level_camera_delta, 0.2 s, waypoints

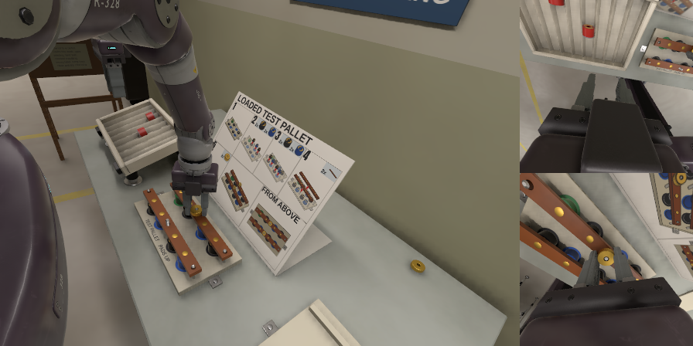R -104 450 467, -1 100 -1, 100 1 5, 28. L -344 249 671, 0 100 0, 60 0 -80, 40. Base. Camera 514, 7 57 82, 99 -11 0

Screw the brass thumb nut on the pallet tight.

R500500500500501500515 L500500500499500499500
